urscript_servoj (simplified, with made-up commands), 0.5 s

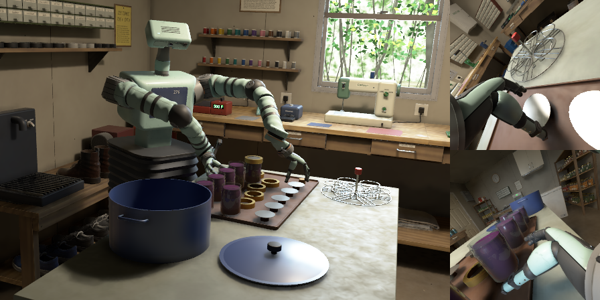R joints 93 -5 -115 91 111 -162 -60, 434 46 44, 91 22 -34, 24 -97 0, 81, tips 13 -9 104, 20 88 104, 5 89 105. L joints 102 28 -128 53 -108 80 -85, 650 244 47, 0 0 -100, -34 -94 0, 78, tips 13 6 105, 20 -84 106, 5 -84 105. Torso joints 239. Base. Camera 1834 -1163 571, -74 64 -23, 65 76 5
right: servoj([1.6165, -0.0803, -2.0050, 1.5806, 1.9349, -2.8243, -1.0411])
right: rq_move(0)
right: set_thumb([0.013, -0.009, 0.104])
right: set_index([0.020, 0.088, 0.104])
right: set_middle([0.005, 0.089, 0.105])
left: servoj([1.7840, 0.4908, -2.2342, 0.9228, -1.8818, 1.3937, -1.4854])
left: rq_move(9)
left: set_thumb([0.013, 0.006, 0.105])
left: set_index([0.020, -0.084, 0.106])
left: set_middle([0.005, -0.084, 0.105])
set_torso([0.239])
set_base([0.000, 0.000, 0.0000])

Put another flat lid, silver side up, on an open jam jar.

right: servoj([1.6172, -0.0806, -2.0054, 1.5809, 1.9357, -2.8241, -1.0404])
right: set_thumb([0.012, -0.009, 0.104])
right: set_middle([0.005, 0.090, 0.105])
left: servoj([1.7443, 0.4673, -2.2336, 0.8826, -1.8867, 1.3737, -1.4744])
left: rq_move(41)
left: set_thumb([0.013, 0.002, 0.105])
left: set_index([0.020, -0.075, 0.106])
left: set_middle([0.005, -0.079, 0.105])
set_base([0.000, 0.000, -0.0002])
